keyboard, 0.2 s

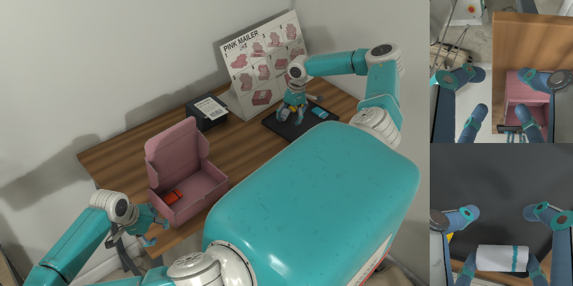R 281 999 1170, -1 100 -1, -93 -1 -37, 73, tips 0 -39 123, 39 0 123, 0 47 124, -45 0 124. L -172 947 641, 35 88 31, -94 34 11, 50, tips 0 32 123, 32 0 123, 0 -31 123, -32 0 123. Base. Camera 1841, 0 70 72, 100 1 0

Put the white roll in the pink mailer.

R> a1 r48 s3 x15 middle 0 -3 -1 ring 2 0 0
